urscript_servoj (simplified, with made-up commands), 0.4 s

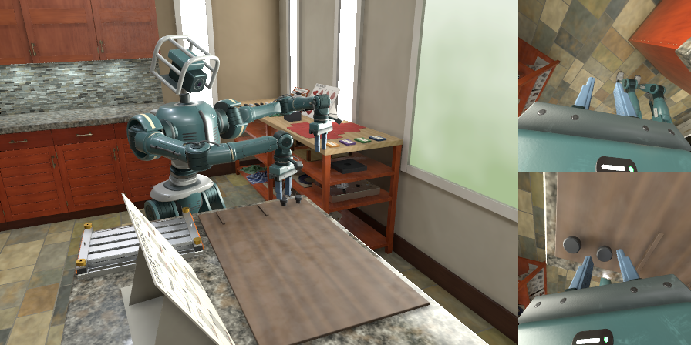R joints 85 -5 -81 62 -99 95 61, 499 79 969, 0 0 -100, 8 -100 0, 44. L joints 113 82 -102 102 -84 100 21, 393 447 1048, 0 0 -100, 0 -100 0, 36. Torso joints 403. Base. Camera 1394 -914 1524, -68 66 -33, 70 71 -3
right: servoj([1.4773, -0.0796, -1.4211, 1.0797, -1.7320, 1.6652, 1.0619])
right: rq_move(154)
left: servoj([1.9803, 1.4253, -1.7787, 1.7806, -1.4673, 1.7533, 0.3580])
left: rq_move(172)
set_torso([0.403])
set_base([0.000, 0.000, 0.0000])

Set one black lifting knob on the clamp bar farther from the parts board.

right: servoj([1.4456, -0.0783, -1.4432, 1.0771, -1.7504, 1.6334, 1.0597])
set_base([0.000, 0.000, -0.0005])
